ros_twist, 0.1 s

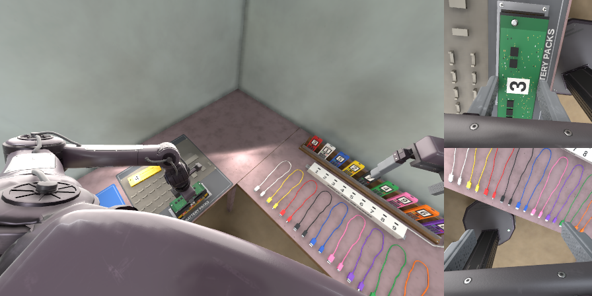R 418 -324 1256, 0 0 -100, 0 -100 0, 110. L 300 253 906, 0 0 -100, -47 -88 0, 49. Base. Head 20 54. Camera 123 25 1609, 54 20 -81, 34 -94 0

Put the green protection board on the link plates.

right_twist: {linear: {x: 0.000, y: 0.000, z: 0.000}, angular: {x: 0.00, y: 0.00, z: 0.00}}
right_gripper: {position: 0.110}
left_twist: {linear: {x: -0.005, y: 0.006, z: -0.037}, angular: {x: 0.00, y: 0.00, z: 0.00}}
left_gripper: {position: 0.043}
cmd_vel: {linear: {x: 0.000, y: 0.000}, angular: {z: 0.00}}
head: {pan: 0.00, tilt: 0.00}
